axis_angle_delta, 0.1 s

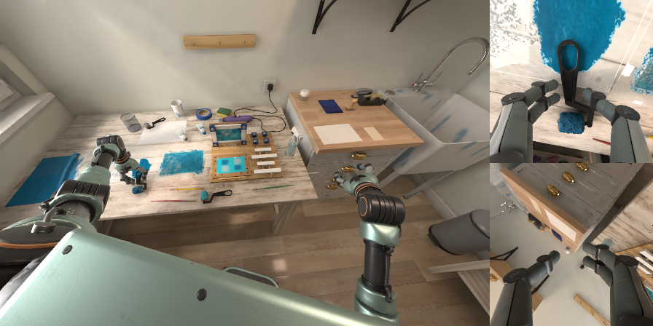R 559 -271 234, 87 -6 -49, -32 68 -66, 34, tips 0 -26 146, 12 25 147, -12 25 147. L 424 653 19, -8 -1 -100, 52 -85 -4, 35, tips 0 26 145, 12 -27 146, -12 -25 147. Base. Head 14 52. Camera 126 20 726, 60 15 -79, 24 -97 0

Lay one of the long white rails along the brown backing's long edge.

right position: 0.0 0.0 0.0; gripper: 3.5; thumb: 0.0 0.0 -0.1; index: 0.0 0.0 0.0; middle: 0.0 0.1 0.0
left position: 0.0 0.0 0.5; gripper: 3.4; thumb: 0.0 0.1 0.0; index: 0.0 0.2 0.0; middle: 0.0 -0.1 0.0
base: 0.0 0.0 0.0
